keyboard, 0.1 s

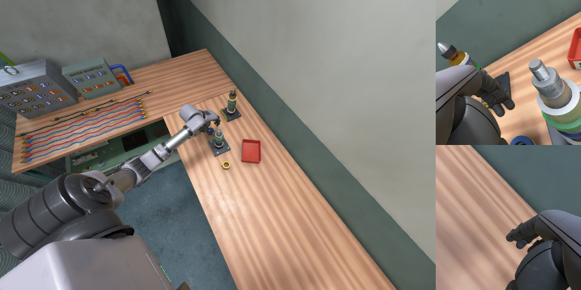R 374 777 -282, 0 100 0, 74 0 67, 96, tips 15 -12 123, 26 105 124, 5 106 125, -16 106 122, -40 102 103. L -34 748 508, 2 100 2, -74 3 -67, 54, tips 15 -12 124, 24 -81 125, 5 -81 126, -11 -41 62, -27 -37 57. Base. Head 48 62. Camera 879, 0 89 47, 100 0 0

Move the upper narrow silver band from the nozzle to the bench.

L> d10 s12 x1
